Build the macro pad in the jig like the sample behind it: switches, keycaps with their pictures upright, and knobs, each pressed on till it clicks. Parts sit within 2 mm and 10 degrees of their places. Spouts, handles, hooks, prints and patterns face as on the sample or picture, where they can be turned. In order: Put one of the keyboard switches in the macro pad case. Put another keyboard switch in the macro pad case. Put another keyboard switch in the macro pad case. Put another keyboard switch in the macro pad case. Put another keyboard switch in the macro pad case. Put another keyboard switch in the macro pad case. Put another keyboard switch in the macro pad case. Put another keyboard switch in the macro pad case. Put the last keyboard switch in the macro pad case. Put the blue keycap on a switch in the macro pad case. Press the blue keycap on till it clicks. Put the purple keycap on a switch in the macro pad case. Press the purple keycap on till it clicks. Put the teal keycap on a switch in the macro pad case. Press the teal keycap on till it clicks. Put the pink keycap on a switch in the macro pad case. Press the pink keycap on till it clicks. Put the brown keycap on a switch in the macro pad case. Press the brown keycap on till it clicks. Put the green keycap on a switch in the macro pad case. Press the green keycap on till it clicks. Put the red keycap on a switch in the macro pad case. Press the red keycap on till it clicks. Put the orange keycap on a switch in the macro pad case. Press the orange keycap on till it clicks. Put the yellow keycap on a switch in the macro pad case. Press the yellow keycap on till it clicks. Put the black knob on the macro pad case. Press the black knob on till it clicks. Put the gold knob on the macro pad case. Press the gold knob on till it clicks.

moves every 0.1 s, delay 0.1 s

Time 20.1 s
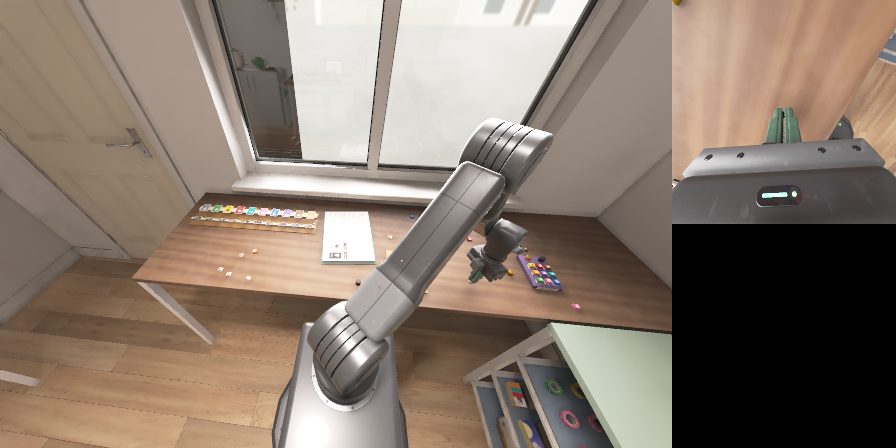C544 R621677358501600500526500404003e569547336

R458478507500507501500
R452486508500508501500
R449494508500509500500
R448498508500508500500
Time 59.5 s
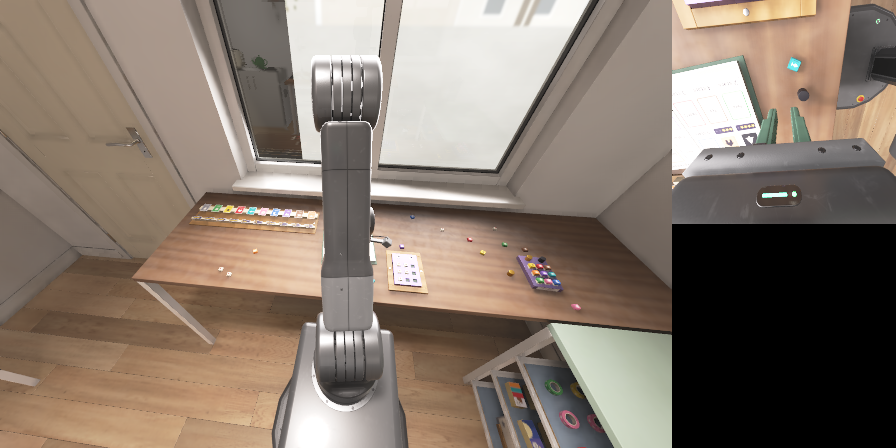C544 R516672367501600500490500400019e501526342

R447499500
R447500500
R448500500
R448500500
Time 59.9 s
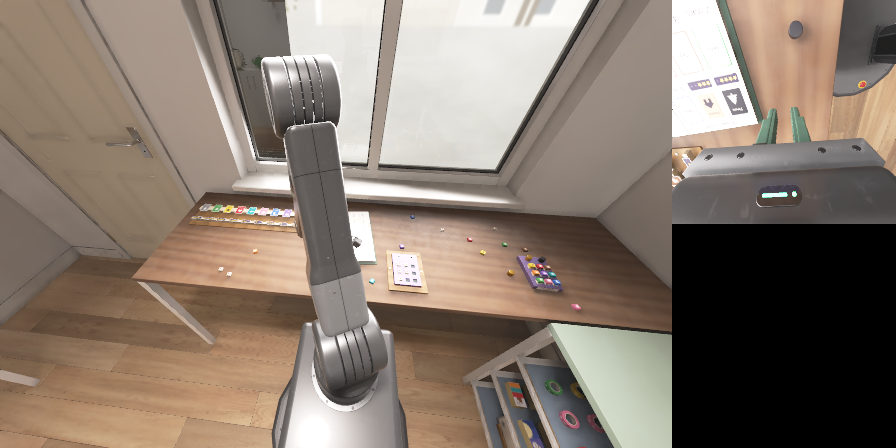C544 R492672367501600500490500400019e485526339

R447500500
R447500500
R448500500
R447500500
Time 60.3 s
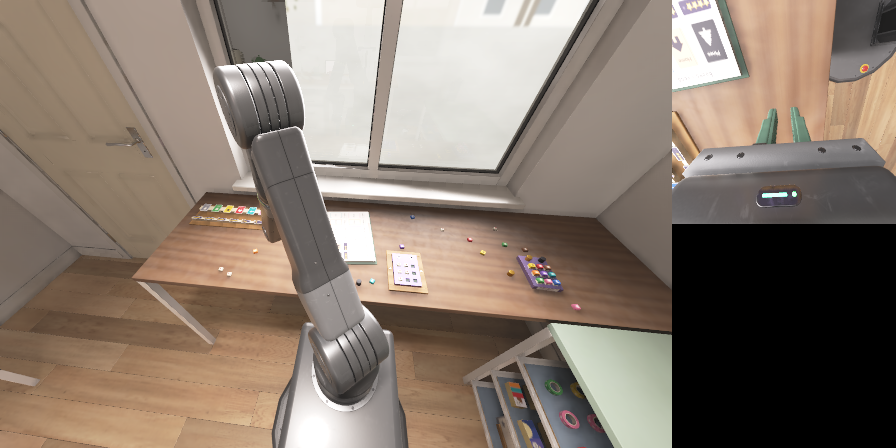C544 R469672367501600500490500400019e472527334

R447499500
R448499500
R449500500
R449500500
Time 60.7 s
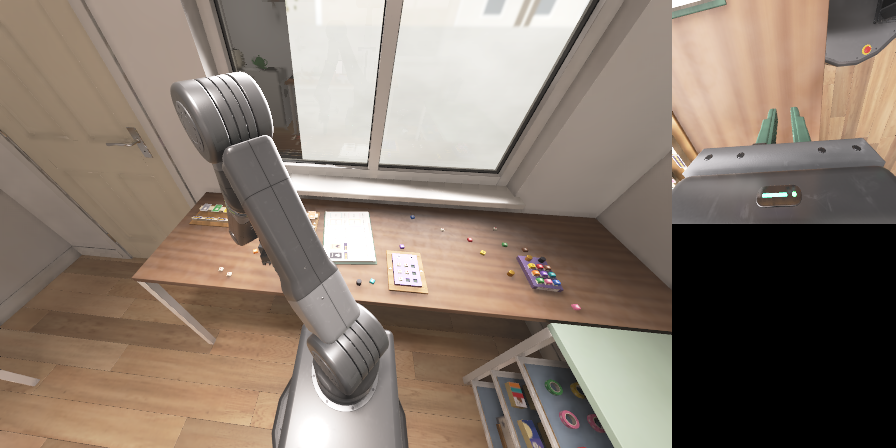C544 R445672367500600500490500400019e460530330

R448499500
R448499499
R449500499
R451501500
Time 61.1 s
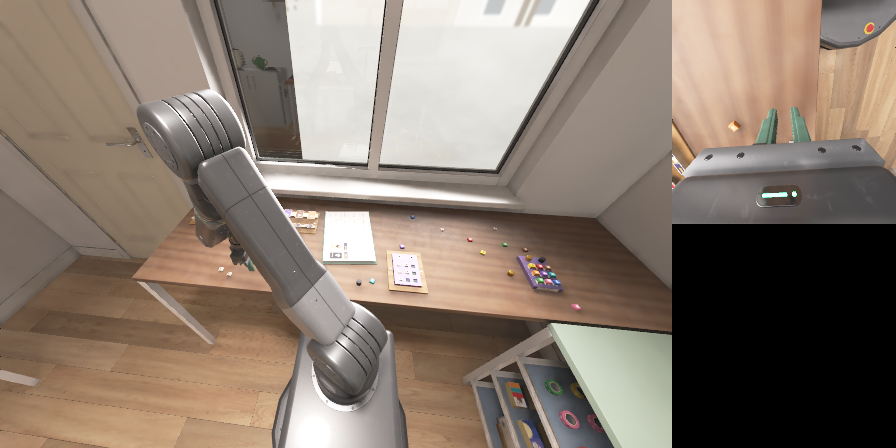C544 R422672367500600500490500400019e449535327

R455502500
R465506500
R477509499
R489508500
